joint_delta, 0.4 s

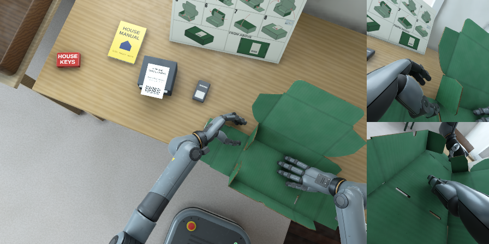R joints 14 28 -24 91 61 -72 -60, 509 -158 752, 2 -4 -100, 14 99 -4, 29, tips 58 103 74, 33 143 97, 6 155 99, -22 144 96. L joints 3 22 -14 88 81 -31 9, 581 123 798, 14 -90 -41, -99 -16 -1, 56, tips 16 -11 123, 27 -83 125, 6 -83 125, -16 -82 121. Torso joints 687. Base. Camera 379 252 1888, 15 6 -99, 37 -93 0

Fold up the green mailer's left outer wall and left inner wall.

R515498470476458488528485t501500500i500498500m499467526r500500500 L493501497504495499507499t500500500i500500500m500499500r500498501 T499 B500500500
